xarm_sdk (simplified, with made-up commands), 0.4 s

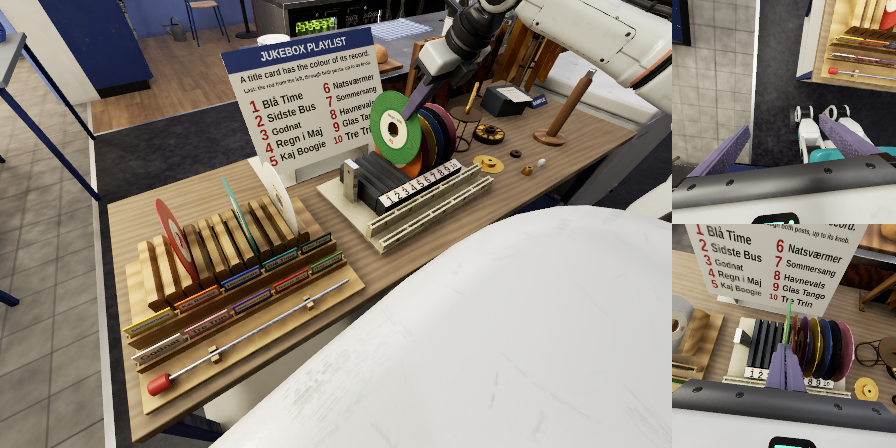R 464 -550 1015, 47 -5 -88, -10 -100 0, 1. L 270 280 1062, 0 0 -100, 12 -99 0, 128. Base. Head -41 49. Camera 129 -51 1303, 50 -43 -75, -65 -76 0
right.set_servo_cartesian([464.5, -549.9, 1015.4, 180.0, -28.1, -5.5])
right.set_gripper_position(5)
left.set_servo_cartesian([270.3, 279.7, 1062.0, -179.9, 0.0, 6.8])
left.set_gripper_position(850)
base.move(0.0, 0.0, 0.0)
head.move(-40.7, 48.6)

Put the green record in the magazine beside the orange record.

right.set_servo_cartesian([464.9, -549.4, 1004.9, 180.0, -28.2, -5.6])
right.set_gripper_position(0)
left.set_servo_cartesian([270.1, 280.0, 1062.1, -179.9, 0.0, 6.8])
head.move(-40.6, 48.5)
